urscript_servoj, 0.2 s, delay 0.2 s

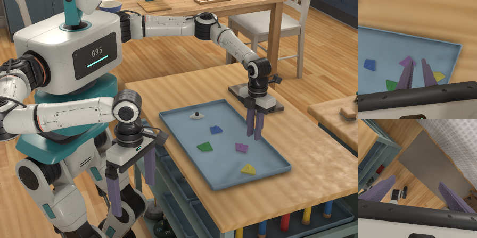R joints 101 50 -91 81 -84 99 -148, 524 -324 224, 0 0 -100, 0 -100 0, 128. L joints 90 38 -101 66 -86 80 -80, 575 297 81, -1 1 -100, 95 -30 -1, 24. Torso joints 321. Base. Camera 1145 -1077 1032, -46 72 -52, 84 54 -1
servoj([1.7617, 0.8666, -1.5844, 1.4186, -1.4692, 1.7196, -2.5824]) # right
rq_move(0) # right
servoj([1.5720, 0.6640, -1.7707, 1.1606, -1.4934, 1.3969, -1.3877]) # left
rq_move(207) # left
set_torso([0.321])
set_base([0.000, 0.000, 0.0000])

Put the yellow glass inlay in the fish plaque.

servoj([1.5402, 0.4035, -1.7433, 0.9465, -1.4840, 1.4058, -1.3214]) # left
